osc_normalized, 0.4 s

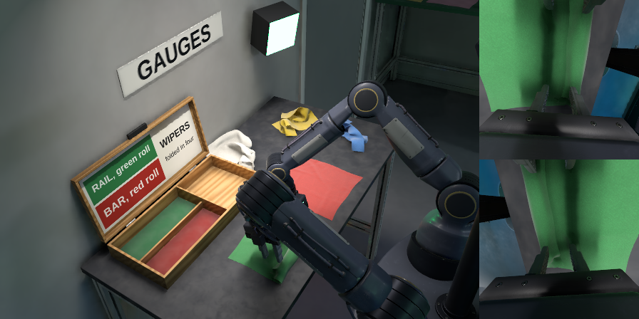R 463 -57 34, -25 -2 -97, 97 8 -25, 39. L 452 76 34, -24 -1 -97, -97 -9 24, 39. Base. Camera -66 760 1068, 53 -59 -62, -78 -63 -7

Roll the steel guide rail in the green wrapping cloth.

[-0.111, -0.011, 0.053, 0.030, -0.409, 0.000, 0.30, -0.108, -0.007, 0.052, 0.043, -0.406, 0.000, 0.29, 0.000, 0.000, 0.000]
